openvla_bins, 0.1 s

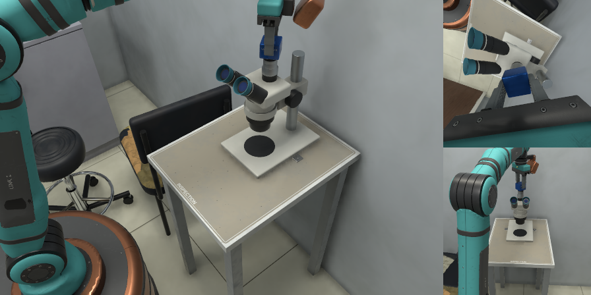R 114 -240 856, 5 70 71, 26 -70 67, 45. Camera 777, -5 -70 -71

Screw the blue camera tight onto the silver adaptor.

128 128 128 130 158 158 76
